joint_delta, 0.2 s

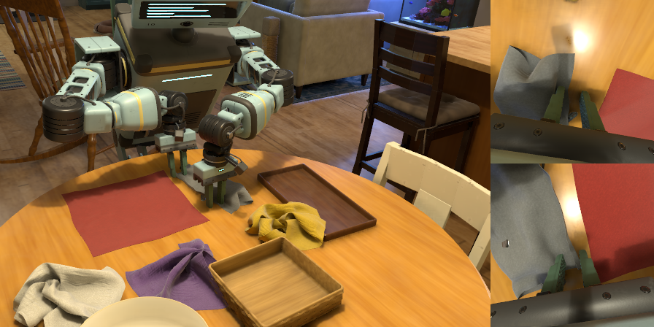R joints 122 35 -96 139 73 -89 105, 362 -114 15, 19 0 -98, -1 -100 0, 24. L joints 124 -6 -97 63 93 -83 76, 550 -89 13, 0 -1 -100, 13 -99 1, 26. Torso joints 291. Base. Camera 1531 -611 717, -75 47 -47, 51 86 5

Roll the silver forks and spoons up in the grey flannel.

R500500500500500500500495 L498500498499499502500495 B500500500
